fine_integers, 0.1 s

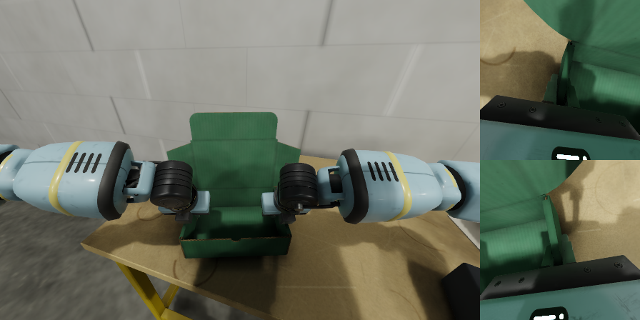R 582 -110 806, 45 1 -89, 4 -100 1, 9. L 576 135 815, 45 5 -89, 3 -100 -4, 11. Base. Camera 242 0 1197, 86 0 -51, 0 -100 0
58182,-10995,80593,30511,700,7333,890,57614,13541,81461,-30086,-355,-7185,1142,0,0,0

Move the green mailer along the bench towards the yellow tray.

58150,-10866,80303,30522,1054,7298,0,57886,13879,79168,-29677,-372,-7150,929,8,14,6
